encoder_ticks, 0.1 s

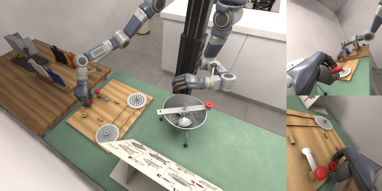R joints 24 58 -32 35 53 -61 -48, 689 -268 26, 0 0 -100, 83 56 0, 35, tips 15 22 125, 24 72 125, 7 72 125, -10 40 66, -22 39 59. L joints 78 -3 -44 108 84 -97 -60, 388 135 144, 23 -71 -66, -52 49 -70, 18, tips 16 -31 124, 22 -63 125, 4 -63 125, -12 -62 123, -27 -60 109. Torso joints 654. Base. Camera 916 357 710, -49 -43 -76, -60 80 -5
2320,2711,1686,2441,2656,1349,1502,35,15,22,125,24,72,125,7,72,125,-10,40,66,-22,39,59,2941,2016,1543,3278,2998,949,1370,18,16,-31,124,22,-63,125,4,-63,125,-12,-62,123,-27,-60,109,654,0,0,2048

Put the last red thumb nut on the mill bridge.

2319,2712,1686,2440,2656,1350,1501,27,15,27,125,24,68,125,7,67,125,-10,40,66,-21,39,60,2941,2015,1543,3277,2997,950,1370,2,16,-42,121,20,-56,123,5,-61,125,-12,-59,122,-28,-59,109,654,0,0,2048
